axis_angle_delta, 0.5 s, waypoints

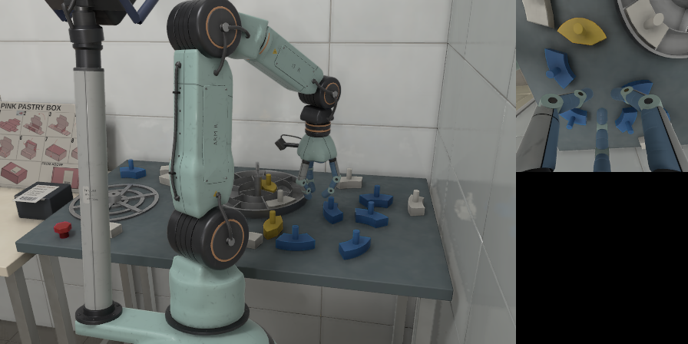R 284 -166 108, 1 2 -100, 83 -55 0, 31, tips 0 -24 147, 20 12 147, -20 12 147. Base. Camera -802 -294 600, 90 23 -37, 23 -97 -2

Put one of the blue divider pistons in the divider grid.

position: -8.7 -10.5 -2.2; rotation: -0.13 0.16 0.98 4.5; gripper: 3.2; thumb: 0.0 0.0 -0.1; index: 0.1 0.1 0.0; middle: 0.0 0.0 0.0
